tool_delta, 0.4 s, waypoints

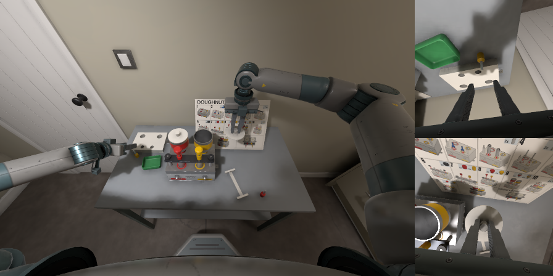R 135 473 463, 0 100 0, 100 0 -2, 20. L -421 591 462, 6 71 70, -100 0 9, 46. Base. Head 0 49. Camera 703, 0 75 66, 100 0 0

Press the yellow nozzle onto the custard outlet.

R483388463500500500480 L500499500501500501500 B500500500 E499500
